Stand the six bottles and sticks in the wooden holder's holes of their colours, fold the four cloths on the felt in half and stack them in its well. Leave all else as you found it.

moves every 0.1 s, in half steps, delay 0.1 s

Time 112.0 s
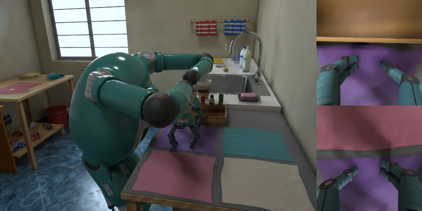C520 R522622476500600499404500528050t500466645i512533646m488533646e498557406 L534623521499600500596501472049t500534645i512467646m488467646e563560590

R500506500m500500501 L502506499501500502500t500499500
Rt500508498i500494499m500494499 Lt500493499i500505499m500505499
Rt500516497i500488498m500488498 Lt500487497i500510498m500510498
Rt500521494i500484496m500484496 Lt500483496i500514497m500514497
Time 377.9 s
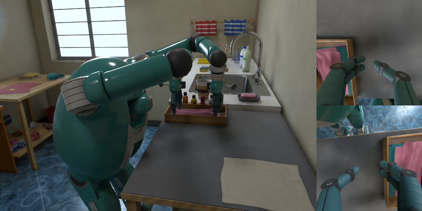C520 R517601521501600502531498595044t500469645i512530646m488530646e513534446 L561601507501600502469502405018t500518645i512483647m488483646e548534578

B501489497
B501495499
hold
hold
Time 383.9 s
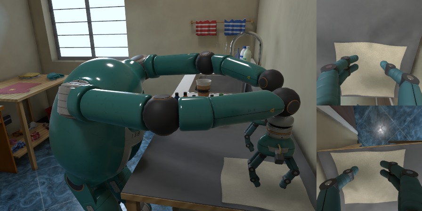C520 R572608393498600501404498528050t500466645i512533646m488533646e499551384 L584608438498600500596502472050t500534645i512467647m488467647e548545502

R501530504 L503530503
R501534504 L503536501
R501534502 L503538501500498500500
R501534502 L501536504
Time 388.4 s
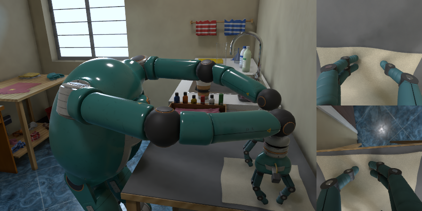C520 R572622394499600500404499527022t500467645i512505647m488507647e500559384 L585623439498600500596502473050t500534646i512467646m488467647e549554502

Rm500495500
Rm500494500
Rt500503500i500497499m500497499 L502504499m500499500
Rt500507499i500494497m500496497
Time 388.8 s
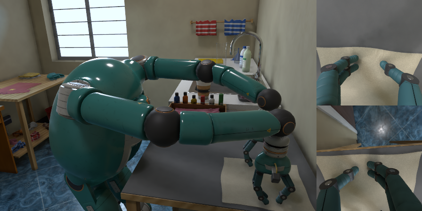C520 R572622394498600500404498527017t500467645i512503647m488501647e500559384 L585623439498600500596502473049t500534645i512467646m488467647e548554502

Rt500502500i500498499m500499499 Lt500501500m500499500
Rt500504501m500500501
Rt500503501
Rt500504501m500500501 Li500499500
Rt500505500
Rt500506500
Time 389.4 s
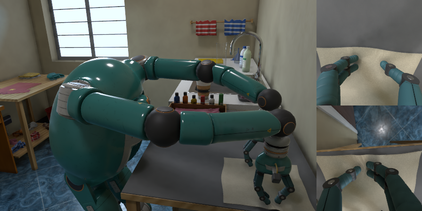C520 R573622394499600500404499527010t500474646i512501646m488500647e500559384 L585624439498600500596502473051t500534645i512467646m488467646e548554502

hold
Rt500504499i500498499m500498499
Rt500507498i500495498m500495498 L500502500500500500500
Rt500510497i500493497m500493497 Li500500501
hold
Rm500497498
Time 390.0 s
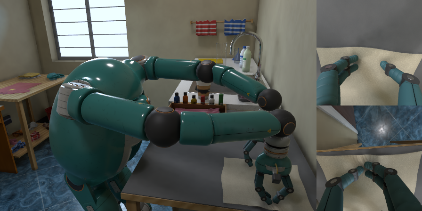C520 R572622394498600500404498527000t500481644i512495644m488495644e500559384 L585623439498600500596502473050t500534645i512467647m488467646e548554502

Lt500496500i500504500m500503500
Rt500503499 Li500506499m500505500
Lt500496500
Lt500496500m500505500
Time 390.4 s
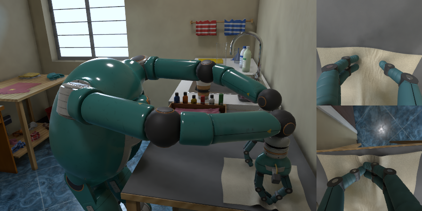C520 R572622394498600500404498527000t500483643i512494644m488494644e500559384 L585623439498600501596502473044t500531645i512471646m488469647e548554502

Lt500495500i500504500m500505500
Li500504500
Lt500496500i500504500m500505500
L502504499t500496500i500504500m500505500
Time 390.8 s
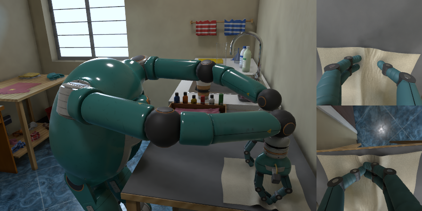C520 R572622394498600500404498527000t500484643i512494644m488494644e500559384 L585623439498600500596502473037t500526645i512475646m488470647e548554502

Lt500496500i500504500
Lt500496500i500504500m500501499
Lt500496500i500504500
Lt500496500i500504500
Lt500495500
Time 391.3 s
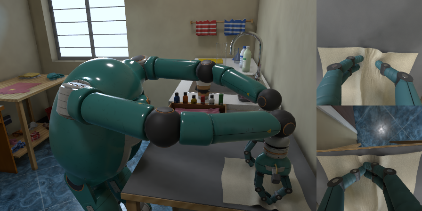C520 R572622394498600500404498527000t500484643i512494644m488494644e500559384 L585623439498600500596502473030t500522645i512478647m488471646e548554502

Lt500495500i500505500m500499500
Lt500495500
Lt500494500i500501500
Lt500494500
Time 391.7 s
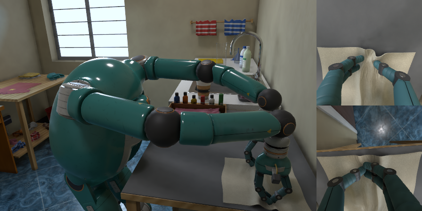C520 R572622394498600500404498527000t500484643i512494644m488494644e500559384 L586623439498600500596502473025t500518646i512481647m488470646e548554502

Lt500494500
Lt500493499
Lt500493499
Lt500493499
Lt500494500
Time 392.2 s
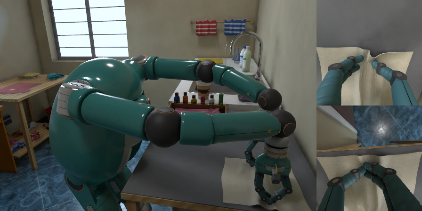C520 R572622394498600500404498527000t500484643i512494644m488494644e500559384 L586623439499600500596501473020t500512646i512480647m488470646e548554502

Lt500494500
Lt500493500
Lt500492499
Lt500496498i500502499
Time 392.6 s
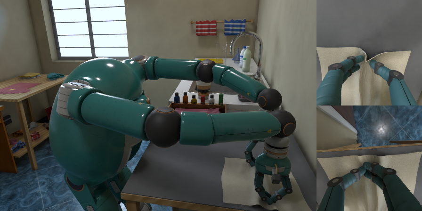C520 R572622394498600500404498527000t500484643i512494644m488494644e500559384 L586623439499600500596501473016t500508647i512480647m488470646e548554502

Lt500494497i500505499m500504500
Lt500492495i500507498m500507499
Lt500492496i500507498
hold
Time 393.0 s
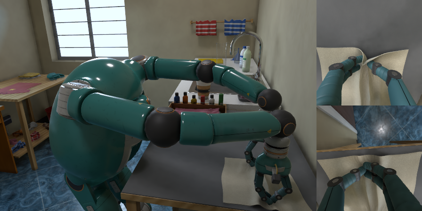C520 R572622394498600500404498527000t500484643i512494644m488494644e500559384 L585624439498600500596502473005t500501643i512484646m488473646e548554502

hold
hold
Lm500503500
hold
hold
hold
R500502500
hold
hold
R500502500
hold
L500504500
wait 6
R500498500 L500502500t500496499
R500494500 L500500500
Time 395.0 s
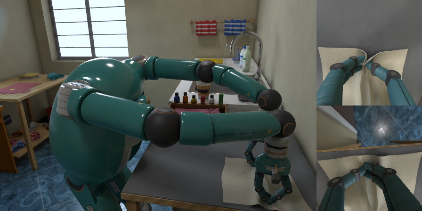C520 R572622394498600500404498527000t500484643i512494644m488494644e500559384 L585624439498600500596502473002t500500643i512485645m488476646e548554502

R502490499 L500498500i500504499
R502488499t500501500i500501500m500500501 L500494500m500503499
R500492500t500496501i500510503m500510503e500488500 L500492500t500496498i500505499
R500496500t500486502i500523503m500522503 L498492501
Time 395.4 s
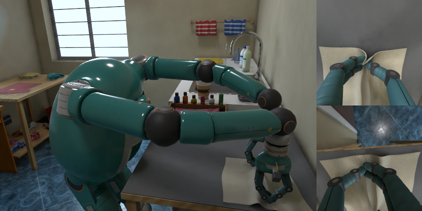C520 R572621394498600501404498527000t500484643i512495644m488495644e500557384 L585623439498600501596502473000t500498643i512485646m488478645e549553503

R500496500t500479502i500534503m500535502 L498490501m500501500
Rt500482501m500528501 L500490500i500505499
R498496501i500524500m500524500 L500490500
R498496501 L498492501m500501500
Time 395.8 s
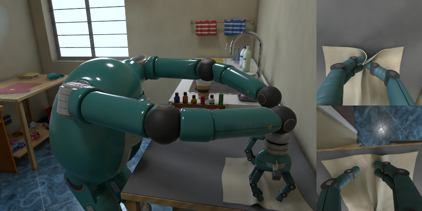C520 R572620394498600500404498527045t500464645i512526647m488526647e500557384 L585621439498600500596502473000t500498643i512485646m488479645e549552503

R500494500 L498492501t500496498
R500494500 L498494501i500505498
R500494500 L500496500
R498496501 L500496500
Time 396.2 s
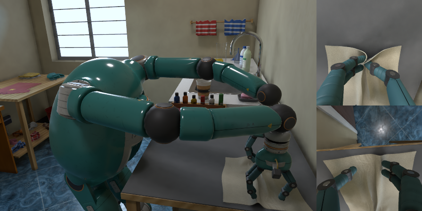C520 R572618394498600500404498527058t500462645i512537647m488537647e499556384 L585619439498600500596502473000t500498643i512485646m488480645e549551503

R498496501
R500494500
R500494500
R498494501
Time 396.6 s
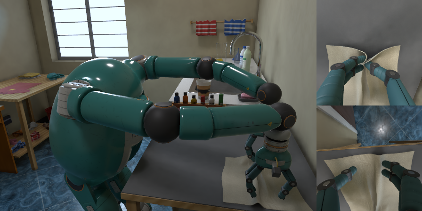C520 R572617394498600500404498527058t500462645i512537647m488537647e499555383 L585618439498600500596502473000t500498643i512485646m488480645e549551503

R498494501
R500494500
R500496500
R500496500
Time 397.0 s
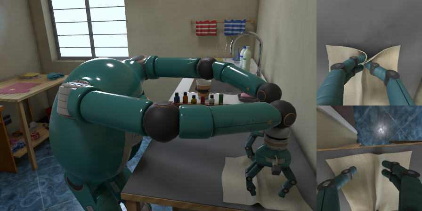C520 R572616394498600500404498527058t500462645i512537647m488537647e499555383 L585619439498600500596502473000t500498643i512485646m488480645e549551503

hold
R500498500
hold
hold
hold
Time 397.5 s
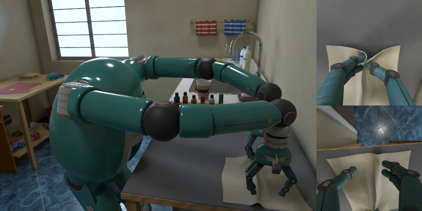C520 R572615394498600500404498527058t500462645i512537647m488537647e499555383 L585619439498600500596502473000t500498643i512485646m488480645e549551503

R498502501t500505501i500495500m500495500
R498506501
R500508500t500501500i500499500m500499500
R500508500t500505499i500496499m500496499
R498510501t500501500i500498500m500499500
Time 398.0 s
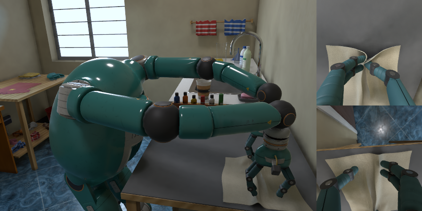C520 R571617394498600500404498527050t500466646i512534647m488533647e499555383 L585619439498600500596502473000t500498643i512485646m488480645e549551503

R498510501t500501500
R500508500
R501506502
R501506502
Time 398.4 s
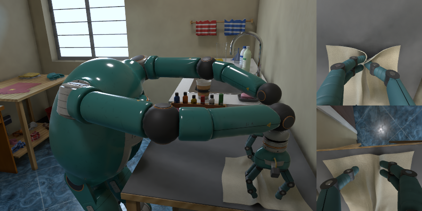C520 R571618394498600500404498527048t500467646i512532647m488532647e499556383 L585619439498600500596502473000t500498643i512485646m488480645e549551503

R500506500
R500506500
R500508500
R502510499
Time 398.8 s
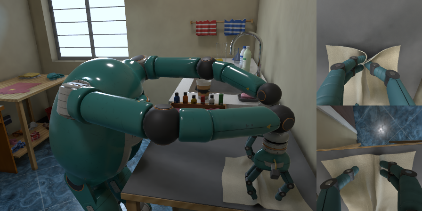C520 R571620394498600500404498527048t500467646i512532647m488532647e499557383 L585619439498600500596502473000t500498643i512485646m488480645e549551503

R502510499
R502510499
R500508500
R500506500
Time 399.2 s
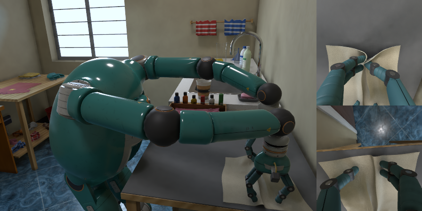C520 R572622394498600500404498527048t500467646i512532647m488532647e499558383 L585619439498600500596502473000t500498643i512485646m488480645e549551503

R500506500
hold
R500506500500500500500
hold
Rm500499500
Rt500501500i500499500
Rt500507499i500494499m500494499
R498506501t500514497i500489498m500488498
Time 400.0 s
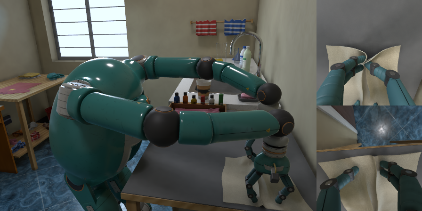C520 R572622394499600500404499527047t500467645i512532647m488532647e499558383 L585619439498600500596502473000t500498643i512485646m488480645e549551503

R496506501t500522494i500482496m500483496
Rt500521493i500483496m500484496
R498502501t500513496i500486497
R498500501t500504500i500494499m500495499 L500500500
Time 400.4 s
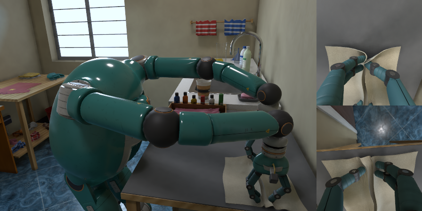C520 R571623394498600500404498527010t500489639i512516643m488515643e499559383 L585619439498600500596502473000t500498643i512485646m488480645e549551503

R496500501t500496503i500501501m500501501
R496500501t500490505i500507503m500507503
Rt500486505i500510504m500510504
R497500499501500502500t500490504i500507503m500507503
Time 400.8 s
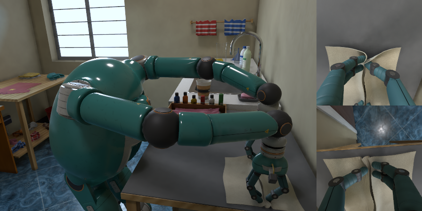C520 R571623395499600500404499527014t500485643i512516644m488516644e498559382 L585619439498600500596502473000t500498643i512485646m488480645e549551504

R496502499t500492503i500506502
R496504501t500496502i500502501
Rt500503499i500497499m500496499
R497506499t500510497i500491498m500492498
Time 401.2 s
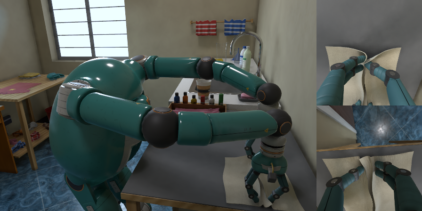C520 R570622395498600500404498527025t500479645i512521646m488521647e498558382 L584619439498600500596502473000t500498643i512485646m488480645e549551504

R496506499501500502500t500517494i500486496m500486496
Rt500519492i500485495m500486495
R498502501t500512496m500490497
Rt500502501i500496500m500496500
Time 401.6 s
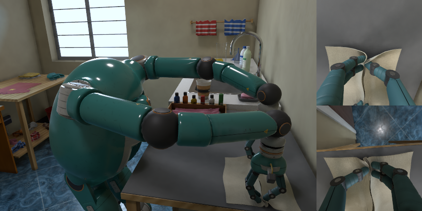C520 R569623395497600501404497527000t500494640i512508643m488509643e498559382 L584619439498600500596502473000t500498643i512485646m488480645e549551504

Rt500498502i500499501m500500501
Rt500497502i500500501m500500501
Rt500497502i500501501m500501501
Rt500497502i500502501m500502501
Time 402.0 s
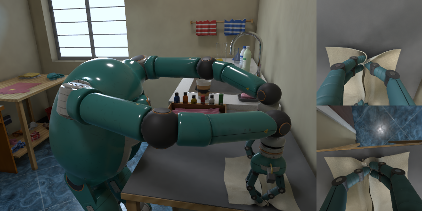C520 R569622395497600501404497527001t500491643i512509645m488510645e498559382 L585619439498600500596502473000t500498643i512485646m488480645e549551504

Rt500497502m500502501
Ri500502501
Rt500499501i500501501m500500501 Lt500494497i500508498m500502500
R500504500t500506498i500495499m500495499 Lt500487493i500513495m500508498
Rt500513494i500490496m500489496 Lt500485491i500515494m500510497
Rt500516492i500487495m500487494 Lt500485491i500516494m500509497
Li500517494
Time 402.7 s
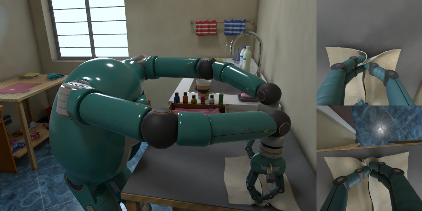C520 R569623395497600501404497527000t500494643i512507644m488508645e498559382 L584619439498600500596502473000t500495642i512485646m488487643e549551504

Rm500488495
Ri500488495
Li500518493
Lm500504499
Rm500488495
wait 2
R500500500 L500498500
R500496500500502500500 L500494500m500504498
R502490499 L502490499500502500500
R500484500500502500500t500515492m500488494 L500490500
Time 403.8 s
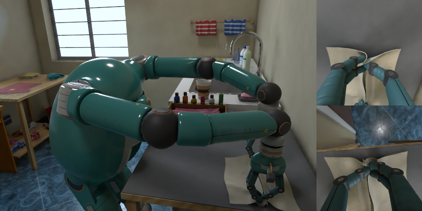C520 R569622395497600501404497528000t500494643i512506645m488507645e498558382 L585618439498600500596502472000t500495642i512485646m488488643e549550504

R500482500500502500500i500488494 L500490500500502500500
R500482500500502500500 L500488500500502500500
R500480500499504498500 L500486500500504500500
R500480500 L500486500
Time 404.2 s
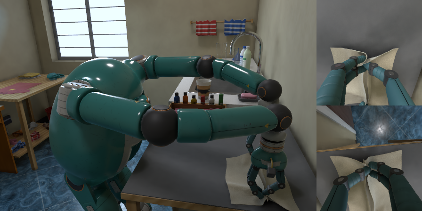C520 R569617395498600501405498530000t500494643i512506645m488507645e497556381 L585615439498600500595502470000t500495642i512485646m488488643e549549504

R499480498500502500500 L498486501500502500500
R500480500500502500500e500482500 L498486501500502500500
R500480500500504500500 L500486500500504500500
R500480500 L500486500
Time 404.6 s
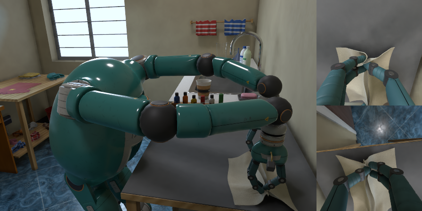C520 R569613395498600500405498532000t500494643i512506645m488507645e497553381 L584612439498600500595502468000t500495642i512485646m488488643e549547504

R498482501500502500500 L500488500500502500500
R500484500500502500500 L500490500500502500500
R500488500500502500500 L500492500500502500500
R500492500 L500494500
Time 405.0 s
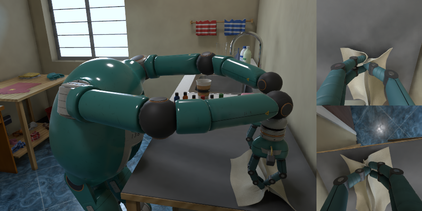C520 R569609395498600501406498533000t500494643i512506645m488507645e497551381 L584609439498600500594502467000t500495642i512485646m488488643e549546504

R500496500
R500498500
L500500500
hold
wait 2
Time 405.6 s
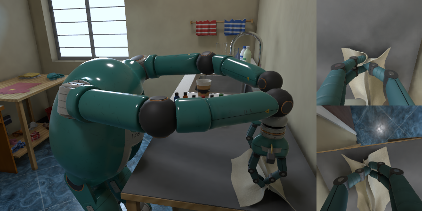C520 R569609395498600501406498533000t500494643i512506645m488507645e497551381 L584609439498600500594502467000t500495642i512485646m488488643e549546504

hold
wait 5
R500494500 L500494500
R500488500 L500488500
R500484500 L500484500
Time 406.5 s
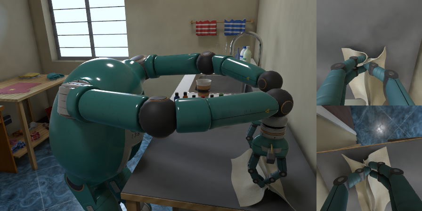C520 R569608395498600501406498533000t500494643i512506645m488507645e497550381 L584608439498600500594502467000t500495642i512485646m488488643e549545504

R498484501500502500500 L498484501
R498482501 L498482501
R498480501 L499480503500502500500
R499480503499500498500 L499478503
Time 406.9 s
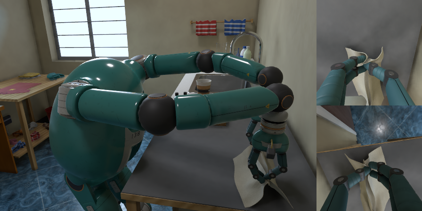C520 R569604395498600501406498534000t500494643i512506645m488507645e497549381 L584604439498600500594502466000t500495642i512485646m488488643e549543505

R497480503 L499480503
R496478501500502500500 L499480503e497482503
R496478501 L499480503499502498500
R495480504500502500500 L499478503
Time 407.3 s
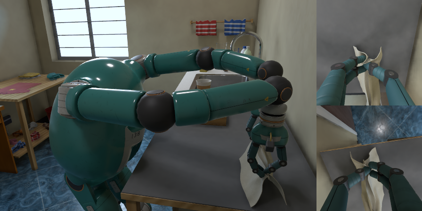C520 R568599395499600500406499535000t500494643i512506645m488507645e496546380 L584600440499600500594501466000t500495642i512485646m488488643e548539506

R494480506499504498500 L497480503500504500500
R488478508500506500500 L498478505500506500500
R485478512500508500500 L496478508500508500500
R482478517500510500500 L497478510500510500500
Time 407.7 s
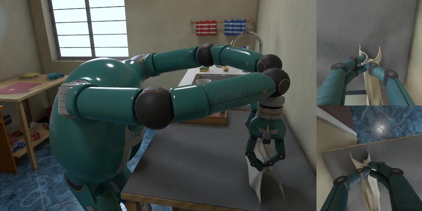C520 R566595397499600500407499538000t500494643i512506645m488507645e494544379 L583595441499600500593501462000t500495642i512485646m488488643e549536507

R479480520500512500500 L496480512500512500500
R476482521500512500500e486482490 L496482512500512500500
R476486521500514500500 L496486512500514500500
R476490523500514500500 L496490512500514500500
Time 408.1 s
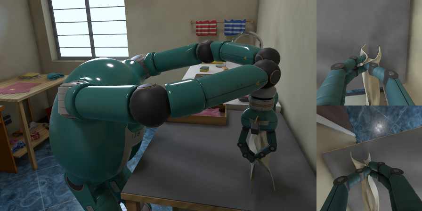C520 R561590401500600500411500546000t500494643i512506645m488507645e491541377 L582591443500600500589500454000t500495642i512485646m488488643e549534511

R476496523501514502500 L496496514500514500500
R476496523501514502500 L496498512500514500500
R475498526500514500500 L496496512500514500500
R474498528500516500500 L494498513500516500500
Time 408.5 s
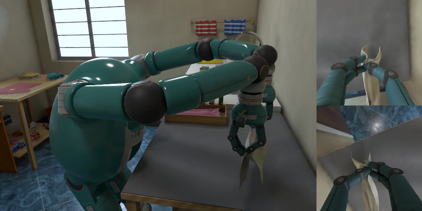C520 R556589407500600500417500556000t500494643i512506645m488507645e489540375 L582590446500600500583500444000t500495642i512485646m488488643e551533515

R474498528500516500500 L493498515500516500500
R472496531501516502500 L494498515502516499500
R472498531503516501500 L494498513503516501500
R472498531500518500500 L494498513501516502500
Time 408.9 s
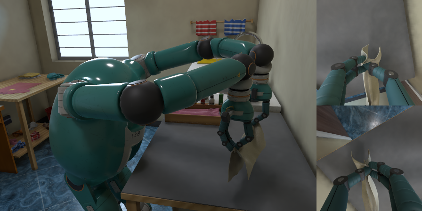C520 R550589413500600500424500565000t500494643i512506645m488507645e488539373 L580589449500600500576500435000t500495642i512485646m488488643e551532518

R471498531500518500500e495488498 L492498513500518500500
R471498533501518502500e496486499 L492498513500518500500
R472500535501518502500 L492500513500518500500
R474498536500518500500 L491498511500518500500
